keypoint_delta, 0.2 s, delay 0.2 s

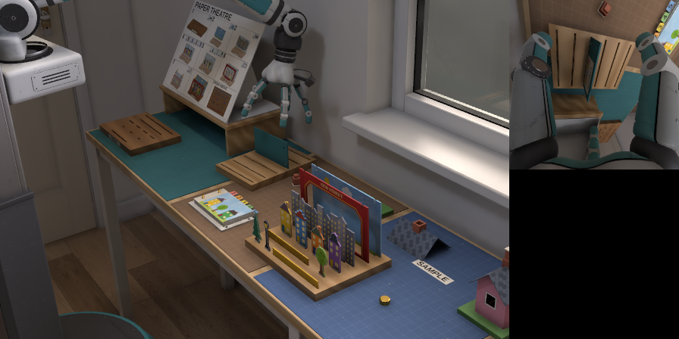R 14 769 1873, -22 97 -12, -97 -20 12, 158, tips 0 -95 144, 90 -29 144, 56 77 144, -56 77 144, -91 -30 144. Base. Camera 929, -2 45 89, 100 5 0

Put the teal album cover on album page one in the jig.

R505500514504501514502499472t500501500i500500500m500501500r500500500l500500500 B500500500
